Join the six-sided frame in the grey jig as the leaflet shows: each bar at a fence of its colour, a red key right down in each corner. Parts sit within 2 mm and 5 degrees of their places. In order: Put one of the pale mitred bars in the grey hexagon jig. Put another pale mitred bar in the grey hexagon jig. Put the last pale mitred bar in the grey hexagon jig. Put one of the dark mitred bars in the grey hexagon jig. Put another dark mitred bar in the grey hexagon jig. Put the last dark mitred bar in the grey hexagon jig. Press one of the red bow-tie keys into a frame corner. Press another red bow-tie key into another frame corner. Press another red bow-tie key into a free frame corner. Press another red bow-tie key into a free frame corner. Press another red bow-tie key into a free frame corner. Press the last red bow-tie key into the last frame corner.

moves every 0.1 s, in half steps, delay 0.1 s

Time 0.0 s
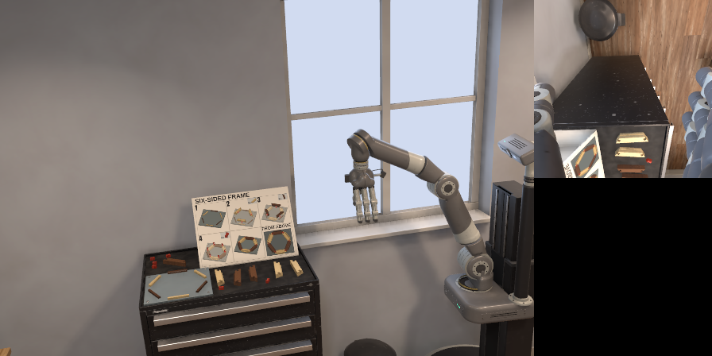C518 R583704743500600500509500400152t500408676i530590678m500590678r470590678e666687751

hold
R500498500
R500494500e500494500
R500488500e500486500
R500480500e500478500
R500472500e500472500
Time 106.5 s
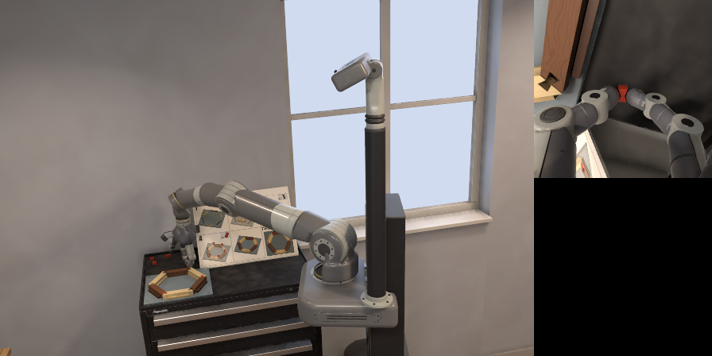C518 R401752746499600502452497588007t500484676i530625657m500514678r470625656e462658670

Rt500501499m500498499
Rt500503498i500498502m500493497r500497502
Rt500506496i500493506m500489494r500493506
R500498500t500508496m500488494r500493506
R500482500i500493506r500492506
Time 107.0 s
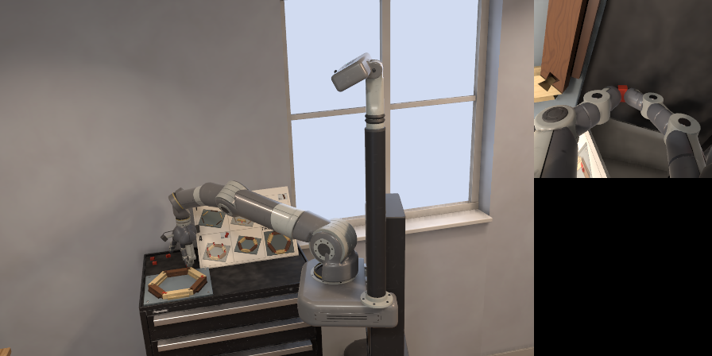C518 R401752746499600502452497588002t500486676i530623659m500511678r470622659e462658670

R498462498500498500500t500508497i500492506r500492506
R490442486500496500500i500492506r500492506
R476434472500492500500i500492506r500492505
R456454448500486500500i500492505r500492505
R440482432500482500500i500495503r500492505
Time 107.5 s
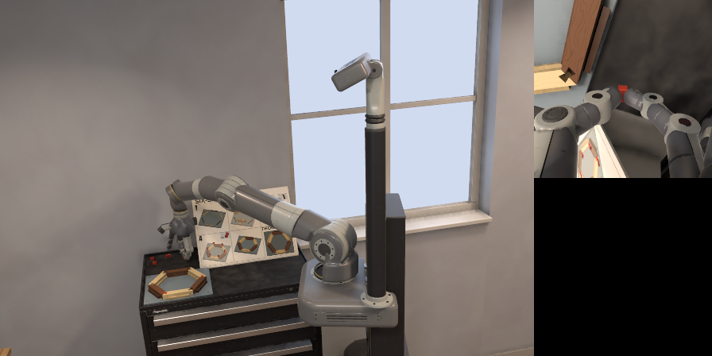C518 R398740743498600502449497586001t500486675i530611668m500511678r470610668e462652668

R437498425500480500500r500492505
R444502434500482498500i500496502r500492504
R463512456500488500500r500493503
R481522479i500495502r500495502
R495516493i500496502r500497502
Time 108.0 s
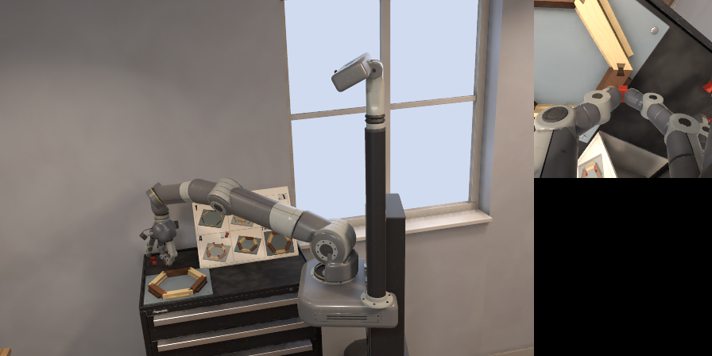C518 R384739726498600503436497577001t500486675i530603673m500511678r470598675e457652659

Ri500496502r500498501
R500498500500498500500i500495502
hold
hold
R495506493
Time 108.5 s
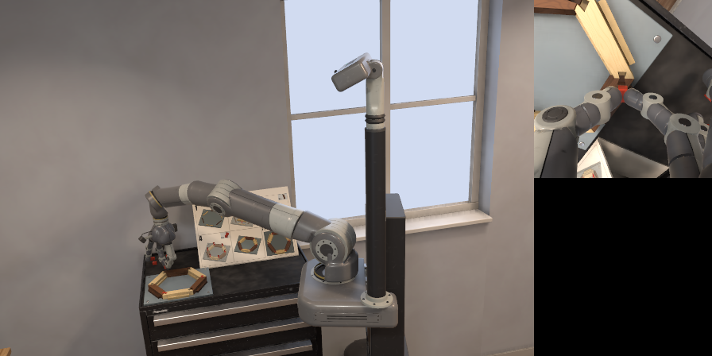C518 R383741725498600502435497576001t500486675i530596676m500511678r470594676e456653659

R488510488
R488514488
R493514495
R498510498
R500508500
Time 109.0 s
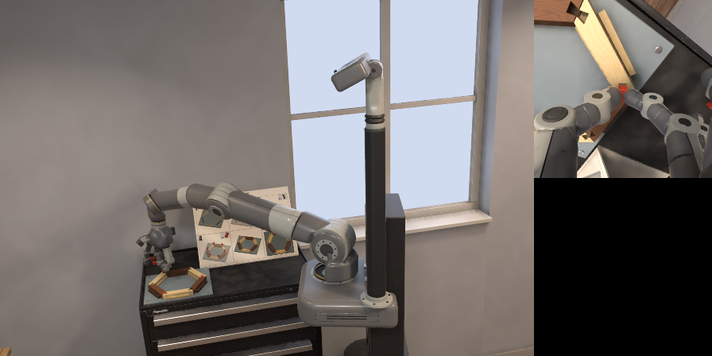C518 R381744723498600502435497576001t500486675i530595676m500511678r470594676e455655658

hold
hold
R500502500t500506498i500499500m500492497
Rt500502499i500499500m500497499
Rt500499500i500501500m500501500
